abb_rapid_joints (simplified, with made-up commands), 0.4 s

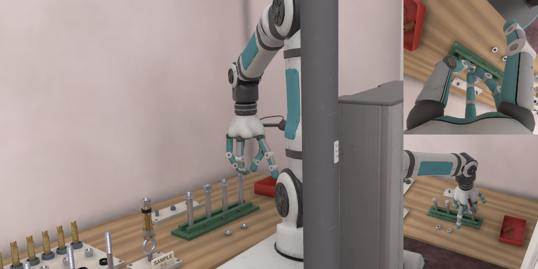R joints 36 -3 120 0 63 -103, 383 -236 957, 0 0 -100, 40 92 0, 16, tips 0 -15 146, 89 -29 145, 10 14 146, -10 13 146, -89 -29 145. Torso joints 538. Camera -417 850 1337, 65 -73 -20, -76 -65 -5
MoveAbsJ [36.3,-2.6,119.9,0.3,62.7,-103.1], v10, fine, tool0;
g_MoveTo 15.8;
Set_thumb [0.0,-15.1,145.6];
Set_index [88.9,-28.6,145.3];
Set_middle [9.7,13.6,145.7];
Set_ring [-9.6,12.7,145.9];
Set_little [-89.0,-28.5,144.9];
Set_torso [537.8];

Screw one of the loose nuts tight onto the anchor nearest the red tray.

MoveAbsJ [35.4,1.8,115.2,0.0,62.9,-150.3], v80, fine, tool0;
g_MoveTo 0.9;
Set_thumb [0.0,-5.0,140.2];
Set_index [88.7,-28.5,145.4];
Set_middle [3.1,5.9,140.7];
Set_ring [-3.0,4.5,140.4];
Set_little [-90.0,-29.2,144.6];
